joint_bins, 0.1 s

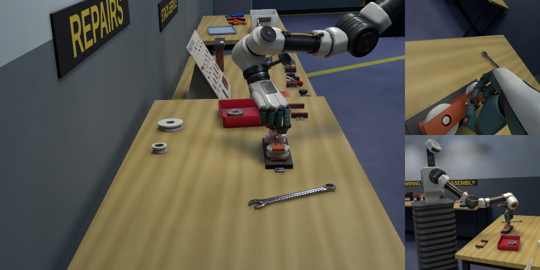R joints 40 24 57 56 -96 -83, 529 -345 58, 0 0 -100, 26 96 0, 5, tips 18 32 107, 19 59 108, 6 45 63, -10 43 56, -22 41 51. Torso joints 441. Base. Camera 1541 541 534, -62 -71 -33, -75 66 -4

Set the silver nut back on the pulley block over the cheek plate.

128 128 127 128 129 127 0 128 128 128 128 128 128 128 128 128 128 128 128 128 128 128 128 128 128 128
